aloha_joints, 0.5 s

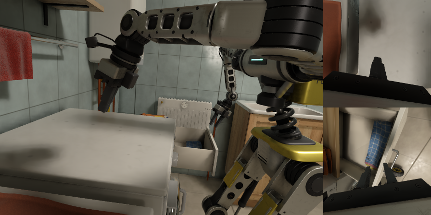R joints 11 110 -116 114 -90 -37 59, 47 -503 768, 41 -1 -91, -86 -35 -38, 36. L joints 96 39 -93 83 -95 71 24, 590 183 1001, 37 -14 -92, -36 -93 -1, 0. Torso joints 404. Base. Camera 486 688 1120, -8 -97 -22, -99 7 8
[1.679, 0.685, -1.620, 1.446, -1.654, 1.233, 0.419, 0.00, 0.198, 1.920, -2.019, 1.986, -1.567, -0.644, 1.031, 0.33, 0.404, 0.000, 0.000, 0.000]

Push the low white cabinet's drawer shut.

[1.679, 0.684, -1.620, 1.446, -1.654, 1.233, 0.418, 0.00, -0.104, 1.844, -2.000, 2.018, -1.517, -0.989, 1.253, 0.33, 0.404, 0.000, 0.000, 0.000]
